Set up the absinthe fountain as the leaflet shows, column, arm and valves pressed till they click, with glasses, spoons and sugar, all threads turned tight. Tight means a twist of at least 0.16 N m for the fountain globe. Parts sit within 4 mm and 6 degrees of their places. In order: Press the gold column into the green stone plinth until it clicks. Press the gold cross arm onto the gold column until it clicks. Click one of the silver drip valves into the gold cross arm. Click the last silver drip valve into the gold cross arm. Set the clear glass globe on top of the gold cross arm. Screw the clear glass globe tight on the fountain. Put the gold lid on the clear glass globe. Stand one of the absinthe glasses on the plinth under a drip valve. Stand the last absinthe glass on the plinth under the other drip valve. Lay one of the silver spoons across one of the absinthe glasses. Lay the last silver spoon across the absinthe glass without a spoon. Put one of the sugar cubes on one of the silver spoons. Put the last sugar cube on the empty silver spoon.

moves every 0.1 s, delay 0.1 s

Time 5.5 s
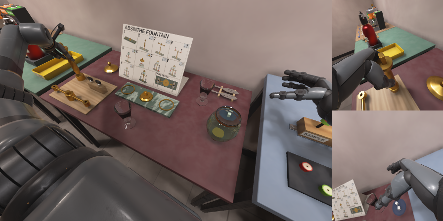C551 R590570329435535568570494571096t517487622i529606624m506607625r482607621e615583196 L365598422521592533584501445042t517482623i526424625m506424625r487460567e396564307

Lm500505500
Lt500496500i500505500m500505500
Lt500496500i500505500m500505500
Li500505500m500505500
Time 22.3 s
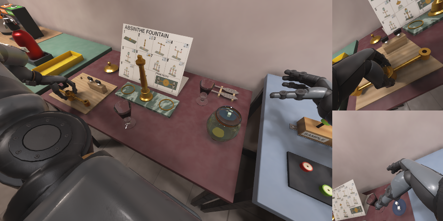C551 R590570329435534568570494571096t517487622i529606624m506607625r482607621e615583196 L371625379515598492452500412037t517481624i526428625m506427625r487459567e401534310

Lt503468491i499515496m500513495r500500498
Lt506451478i498523491m500521490r500500497
Lt507448474i498526490m500524489
Lt507448473i498528489m500526488r500500497
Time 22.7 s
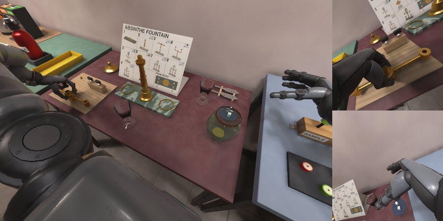C551 R590570329435535568570494571096t517487622i529606624m506607625r482607621e615583196 L371626379515598492452500412032t516478623i526430625m506428624r487459564e401534310

Lt507449474m500527488r500500497
hold
Lr500500497
hold
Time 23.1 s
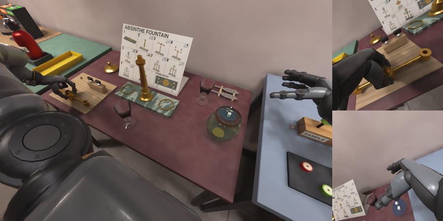C551 R590570329435534568570494571096t517487622i529606624m506607625r482607621e615583196 L371625379515598492452500412032t515478623i526430625m506428625r487459561e401534310

R500499500 L500499500
R500496500e500496500 L500496500t509449474r500499497e501495500
R500489500e500489500 L500489500e501489501
R500482499e500482500 L500481500e500481500
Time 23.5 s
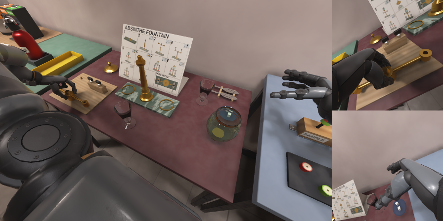C551 R590569329435535568570494571096t517487622i529606624m506607625r482607621e615583196 L371626379515598491452500412032t515478623i526430625m506428625r487459558e401535310

R501477499e500478500 L500474499e499476498
R501472499e501475501 L500470499r500499499e500475498
R500473499e501475501 L501471500e500476499
R500476499e501476500 L501474500e500477500
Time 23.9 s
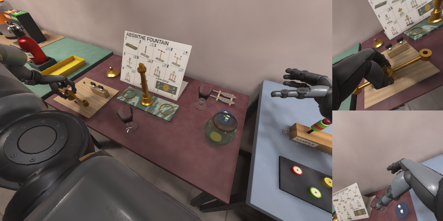C551 R590568329435534568570493571096t517487622i529606624m506607625r482607621e615584196 L371624379515598492452500412032t515478623i526430625m506428625r487458557e401535310

R500478500e500478500 L500476500e500478500
R501478500e500478500 L500476499e500478500
R501478499e500477500 L500475499e500478500
R500477499e500477500 L501475499e500478500
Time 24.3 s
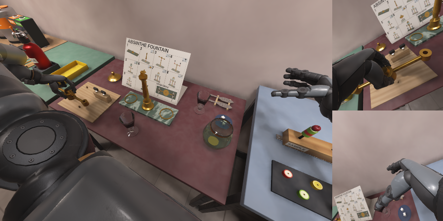C551 R590568329435535568570494571096t517487622i529606624m506607625r482607621e616584196 L371624379516598492452500412032t515478623i526430625m506428625r486457556e401535310

R500479499e500478500 L501477500501500501500e500478500
R500484500e499480499 L501483500e500480500
R501492500e499489499 L500490499t510449473e500489502
Le500497501
